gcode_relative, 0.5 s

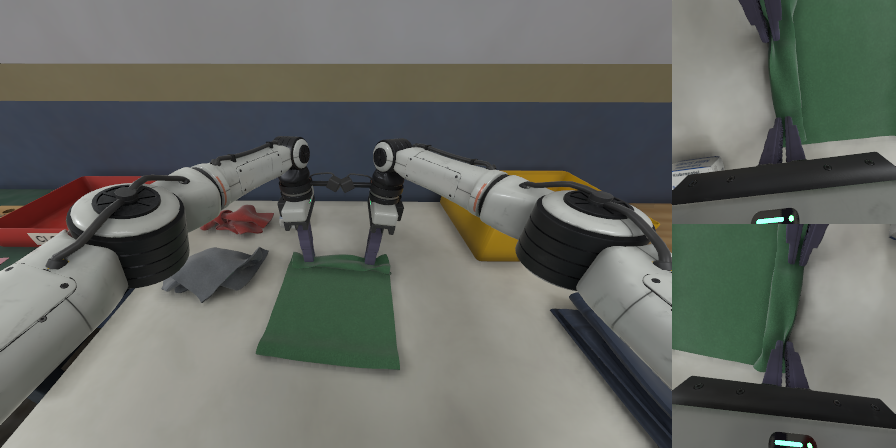R 617 -84 19, -4 10 -99, 100 -5 -4, 6. L 624 68 21, -4 -9 -100, -100 5 4, 6. Base. Head 0 36. Camera 156 0 449, 81 0 -58, 0 -100 0

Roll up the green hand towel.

T1 G91 G1 X-2.2 Y0.2 Z0.3 A-0.1 B0.3 C0.0 S7.2
T2 G91 G1 X-1.3 Y0.2 Z0.7 A0.0 B0.5 C0.2 S7.2
